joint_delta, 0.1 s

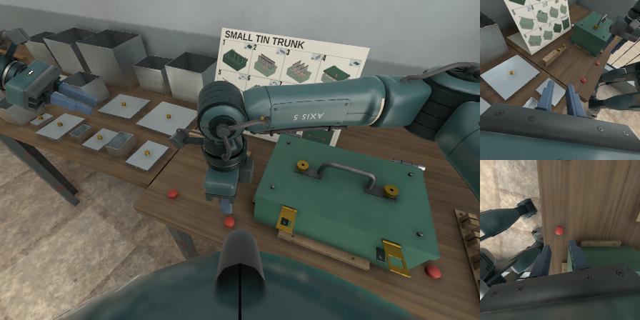R joints 87 12 -91 109 -92 90 15, 342 23 910, -1 -1 -100, 99 -15 -1, 36. L joints 84 60 -83 57 142 -88 91, 538 351 998, 8 -82 -57, -100 -9 0, 24. Torso joints 359. Base. Head 0 48. Camera 108 0 1285, 67 0 -74, 0 -100 0

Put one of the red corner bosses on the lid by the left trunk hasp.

R462497462492450466488500 E500500
